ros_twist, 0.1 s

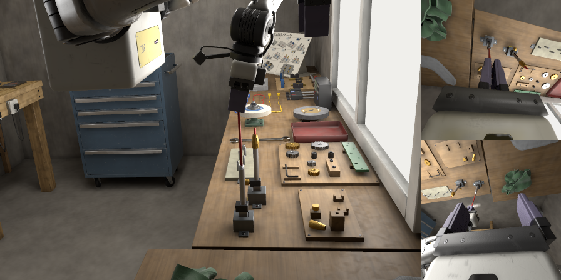R 424 -146 488, 0 0 -100, 0 -100 0, 94. L 277 -15 315, -22 0 -98, 0 100 0, 5. Camera 327 -931 555, -12 94 -33, 99 10 -7

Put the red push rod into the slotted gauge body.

right_twist: {linear: {x: 0.000, y: 0.000, z: 0.000}, angular: {x: 0.00, y: 0.00, z: 0.00}}
right_gripper: {position: 0.094}
left_twist: {linear: {x: 0.000, y: -0.002, z: -0.190}, angular: {x: 0.00, y: 0.00, z: 0.00}}
left_gripper: {position: 0.000}
